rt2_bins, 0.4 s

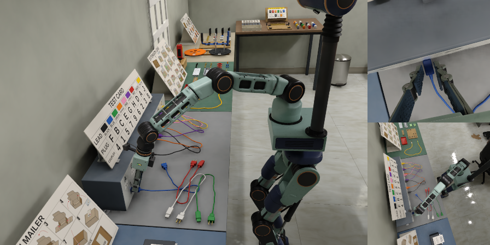R 683 340 68, 30 0 -95, 0 -100 0, 27. Base. Camera 260 1380 968, 16 -86 -48, -99 -15 -7

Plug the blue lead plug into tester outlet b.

0 100 94 180 128 122 81 205 128 128 128
